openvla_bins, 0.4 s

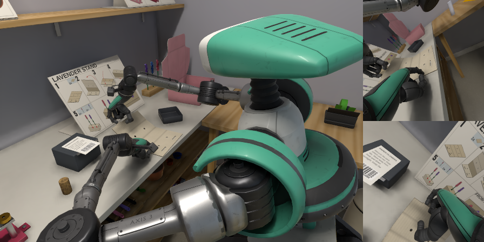R -247 14 974, 22 90 38, -88 1 48, 28, tips 16 17 107, 16 76 108, 6 43 74, -10 41 66, -21 39 60. L -144 153 872, 5 79 62, -18 61 -77, 0, tips 32 -78 94, 29 -109 121, 6 -40 64, -10 -37 59, -22 -37 55. Base. Camera 556, -2 -87 -49

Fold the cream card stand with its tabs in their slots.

115 150 147 128 128 128 67 128 128 128 127 129 128 128 128 128 128 128 128 128 128 128 128 128 128 128 128 128 0 128 128 128 128 128 128 128 128 128 128 128 128 128 128 128 128 128 128
